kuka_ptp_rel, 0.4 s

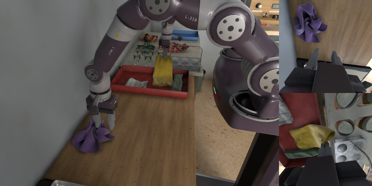R joints 45 51 20 69 1 39 -50, 411 -534 909, 2 -1 -100, 8 -100 1, 3. L joints 1 47 14 83 0 35 -91, 522 197 931, 1 0 -100, -100 0 -1, 44. Torso joints 776. Base. Camera 251 685 1419, 23 -81 -55, -97 -26 -2

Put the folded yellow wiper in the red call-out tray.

R: PTP_REL {A1 -2.74, A2 -4.32, A3 3.70, A4 5.88, A5 -2.17, A6 -6.32, A7 4.06}
R: GRIP(0.0)
